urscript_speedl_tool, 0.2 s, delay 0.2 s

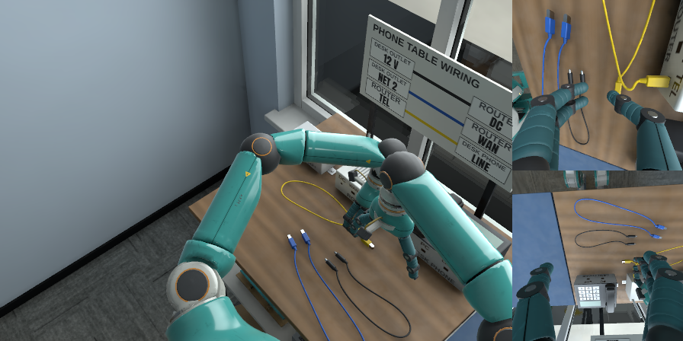R 201 895 553, 0 100 0, -62 0 78, 126, tips 0 -75 146, 12 74 147, -12 74 147. L 191 1091 739, -25 95 -18, 78 31 55, 27, tips 0 22 146, 12 -21 147, -12 -21 147. Base. Camera 1175, -5 76 65, 100 7 0

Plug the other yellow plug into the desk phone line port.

speedl(in_tool([0.000, 0.000, 0.000, 0.00, 0.00, 0.00]), a=5) # right
rq_move(0) # right
set_thumb([0.000, 0.000, 0.000]) # right
set_index([0.000, 0.000, 0.000]) # right
set_middle([0.000, 0.000, 0.000]) # right
speedl(in_tool([-0.018, 0.073, 0.093, -0.59, 0.02, 0.01]), a=5) # left
rq_move(206) # left
set_thumb([0.000, 0.000, 0.000]) # left
set_index([0.000, 0.000, 0.000]) # left
set_middle([0.000, 0.000, 0.000]) # left
set_base([0.000, 0.000, 0.00])
